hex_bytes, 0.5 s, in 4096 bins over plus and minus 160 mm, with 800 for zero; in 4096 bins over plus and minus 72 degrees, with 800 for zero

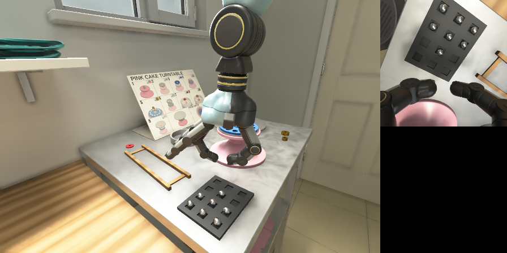R 68 235 371, -8 100 3, -96 -8 25, 19, tips 0 -22 158, 30 124 157, 0 20 160, -30 124 157. Base. Camera 315, -2 35 93, 100 4 0

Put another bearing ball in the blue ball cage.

9CD7B5AA57E5818731E07800800800800800800800800800800800800800800800
